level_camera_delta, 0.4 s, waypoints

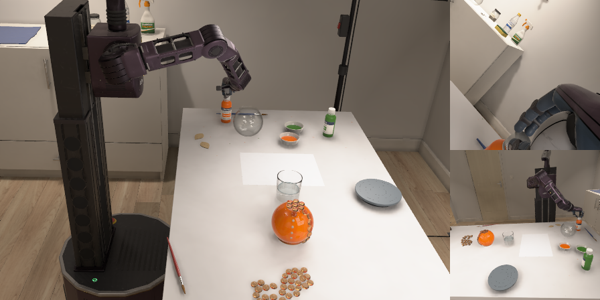R 34 775 1809, -8 93 36, -23 -37 90, 12, tips 16 31 103, 18 53 106, 3 58 106, -10 48 102, -23 49 92. Camera 1658, 2 50 87, 100 -4 0

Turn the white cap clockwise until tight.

R500518496499500500489t499517492i499486495m501489496r500501500l500501500
